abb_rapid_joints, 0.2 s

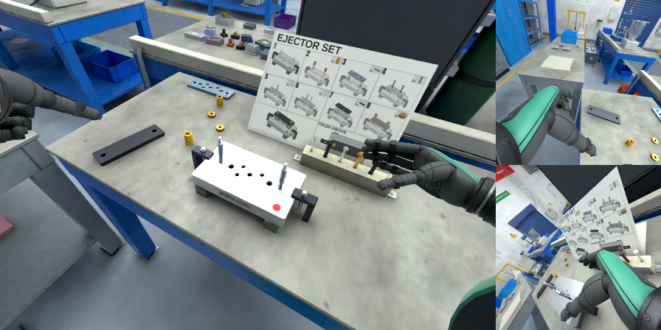R joints -30 16 52 135 100 -60 37, 355 -331 190, 43 88 -19, 88 -45 -13, 96, tips 15 -12 123, 21 106 124, 4 106 125, -13 107 122, -28 104 102. L joints 110 56 -85 139 52 -107 154, 473 164 292, 63 -28 -73, -40 -92 0, 72, tips 15 12 123, 15 -105 124, 6 -44 78, -11 -40 75, -21 -38 75. Torso joints 228. Base. Head -15 39. Camera 144 -22 479, 65 -20 -73, -26 -97 4
T_ROB_R: MoveAbsJ [-29.9,16.0,52.3,135.2,99.6,-59.6,36.8], vmax, fine, tool0;
T_ROB_R: g_MoveTo 96.0;
T_ROB_R: Set_thumb [14.9,-12.0,123.1];
T_ROB_R: Set_index [21.1,105.6,124.3];
T_ROB_R: Set_middle [3.9,106.3,125.3];
T_ROB_R: Set_ring [-12.6,106.7,121.6];
T_ROB_R: Set_little [-28.2,104.3,102.2];
T_ROB_L: MoveAbsJ [110.3,56.1,-84.6,138.7,51.8,-107.2,153.7], vmax, fine, tool0;
T_ROB_L: g_MoveTo 71.9;
T_ROB_L: Set_thumb [15.1,12.2,123.0];
T_ROB_L: Set_index [15.1,-105.1,123.8];
T_ROB_L: Set_middle [6.0,-44.2,78.0];
T_ROB_L: Set_ring [-10.5,-40.2,74.6];
T_ROB_L: Set_little [-21.1,-37.7,74.8];
Set_torso [228.3];
Set_base [0.0,0.0,0.0];
Set_head [-15.0,39.1];

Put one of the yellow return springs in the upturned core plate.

T_ROB_L: MoveAbsJ [110.2,56.1,-84.6,138.6,51.7,-107.2,153.7], vmax, fine, tool0;
T_ROB_L: g_MoveTo 71.6;
T_ROB_L: Set_thumb [15.1,12.0,123.1];
T_ROB_L: Set_index [15.3,-105.7,124.2];
T_ROB_L: Set_middle [6.4,-43.7,74.5];
T_ROB_L: Set_ring [-9.6,-40.2,66.2];
T_ROB_L: Set_little [-21.1,-38.8,61.3];
Set_head [-14.9,39.0];
